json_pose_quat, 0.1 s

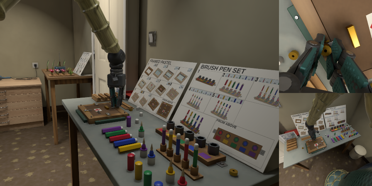R 726 16 851, 0 0 -100, -59 81 0, 16. Camera 161 -872 1124, 61 76 -21, 78 -62 2
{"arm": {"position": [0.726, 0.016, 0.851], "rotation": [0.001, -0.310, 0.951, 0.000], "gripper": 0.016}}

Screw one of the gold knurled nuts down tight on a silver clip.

{"arm": {"position": [0.726, 0.017, 0.852], "rotation": [0.001, -0.302, 0.953, 0.001], "gripper": 0.026}}
